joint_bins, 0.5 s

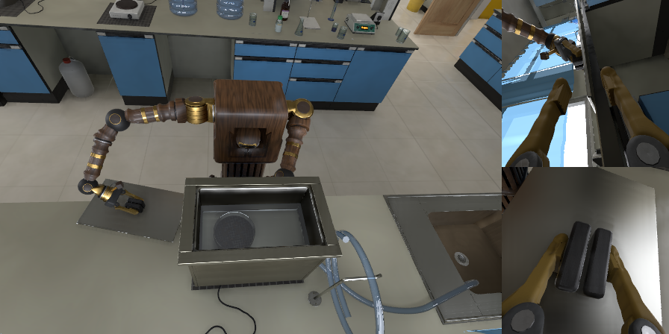R joints 104 82 36 67 -15 -78 53, 348 -511 31, 15 80 -59, 98 -18 0, 43. L joints 67 -13 46 88 -64 51 49, 258 -276 3, 17 -99 0, 0 0 -100, 41. Torso joints 418. Camera 931 -139 1080, -60 13 -79, 8 99 10

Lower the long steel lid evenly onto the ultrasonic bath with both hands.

129 127 126 131 123 124 123 85 128 128 128 128 128 128 128 104 128
